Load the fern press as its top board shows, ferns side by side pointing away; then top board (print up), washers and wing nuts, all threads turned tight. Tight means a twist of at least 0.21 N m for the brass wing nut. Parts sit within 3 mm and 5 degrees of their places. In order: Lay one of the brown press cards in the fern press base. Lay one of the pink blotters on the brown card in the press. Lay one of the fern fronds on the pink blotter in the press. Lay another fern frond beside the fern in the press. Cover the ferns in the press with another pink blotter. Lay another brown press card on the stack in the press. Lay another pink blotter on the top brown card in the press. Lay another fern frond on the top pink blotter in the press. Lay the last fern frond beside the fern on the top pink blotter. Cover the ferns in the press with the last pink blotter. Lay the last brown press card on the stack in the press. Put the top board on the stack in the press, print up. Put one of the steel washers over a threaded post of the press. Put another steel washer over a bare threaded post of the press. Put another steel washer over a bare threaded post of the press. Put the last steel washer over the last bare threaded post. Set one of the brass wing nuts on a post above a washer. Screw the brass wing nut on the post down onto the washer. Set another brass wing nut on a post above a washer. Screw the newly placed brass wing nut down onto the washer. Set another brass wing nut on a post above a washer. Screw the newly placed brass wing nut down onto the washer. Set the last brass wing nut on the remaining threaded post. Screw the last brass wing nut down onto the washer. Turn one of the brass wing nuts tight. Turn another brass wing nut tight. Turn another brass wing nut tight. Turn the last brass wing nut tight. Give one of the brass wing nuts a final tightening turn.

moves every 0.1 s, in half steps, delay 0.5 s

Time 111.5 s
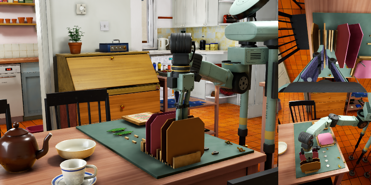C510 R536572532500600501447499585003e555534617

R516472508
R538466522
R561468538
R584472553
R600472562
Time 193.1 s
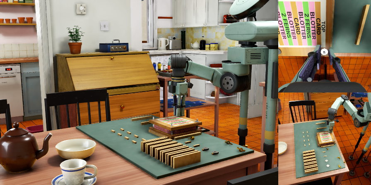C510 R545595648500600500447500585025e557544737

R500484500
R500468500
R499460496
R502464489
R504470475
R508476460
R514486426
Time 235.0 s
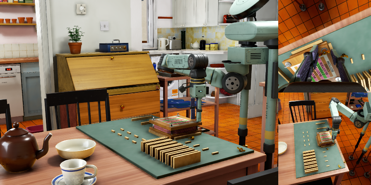C510 R564593617500600500524500403038e537541703

R500500500500380500500e501496502
R500500500500380500500e500502500
R498500501500378500500e502496503
R498500501500380500500e500502500
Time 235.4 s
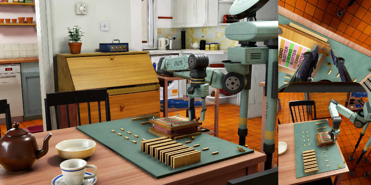C510 R564593618500600500588500453038e535546702

R500500500501380502500e500496500
R500500500501380502500
R500500500500380500500e500502500
R500500500500378500500e498508501
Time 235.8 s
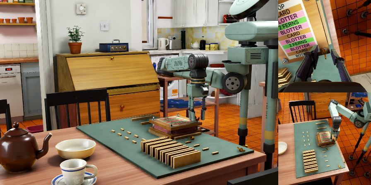C510 R564593618500600500594500535038e535546702

R498500501500378500500e504490502
R500500500500380500500e500502500
R499500498501380502500e502490499
R499500498501380502500e498504497
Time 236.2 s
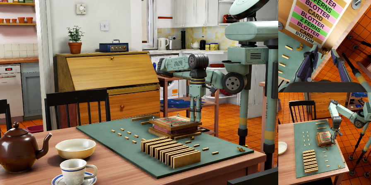C510 R564593618500600500536500593038e535547702

R499500498500380500500e503492500
R500500500502380499500
R500500500500380500500e493526490
R500500500500388500500
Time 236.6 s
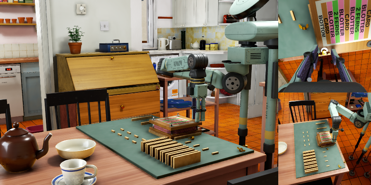C510 R564593618500600500453500589038e535547703

R500500500500426500500
hold
hold
R500500500500500500500
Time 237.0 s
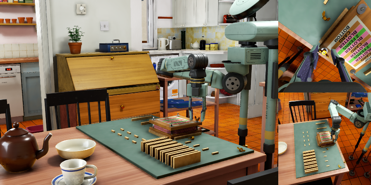C510 R564593618500600500403500524038e535547702

hold
hold
R500500500500500500483
hold
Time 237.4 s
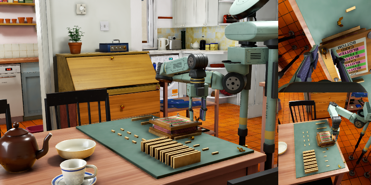C510 R564593618500600500402500481038e534553700

hold
hold
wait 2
R500500500500508500479
R500500500500546500500
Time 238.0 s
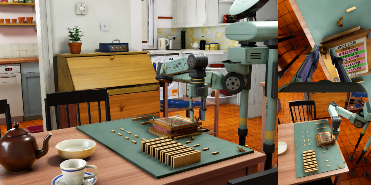C510 R564593618500600500402500481028e534553700

R500500500500590500500
R500500500500614500500
R500500500500618500500
R498500501500620500500
R498500501500620500500
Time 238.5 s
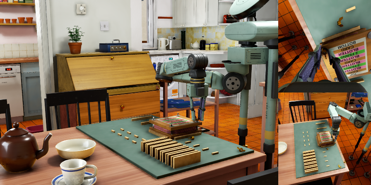C510 R564593617500600500401500483021e534552700

R501500502500620500500e524438513
R502500499500618500500e520448511
R502500499498622501500e511476505
R502500499497622500500e500504503
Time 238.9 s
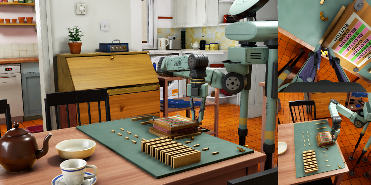C510 R564593617500600500414500552019e536544703

R502500499497620500500e501500502
R502500499500620500500e500498500
R502500499500620500500e503494500
R502500499498620501500e497508500
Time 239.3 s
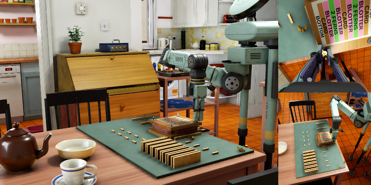C510 R564594618500600501481499598012e540533705

R502500499498620501500e500500500
R500500497498618501500e497504500
R500500497498620501500e499502498
R499500498500622500500e500500500
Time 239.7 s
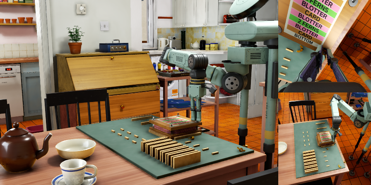C510 R564594618500600500561500579011e540532705

R499500498500622500500e502496499
R499500498498620501500e503494500
R499500498498620501500e499504498
R497500500500622500500e502498499
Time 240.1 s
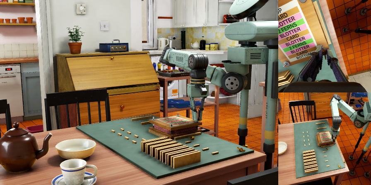C510 R564594618500600500600500508011e540532705

R497500500500620500500e498506497
R497500500500620500500e500500500
R497500500500622500500e499502498
R497500500500622500500e508480501
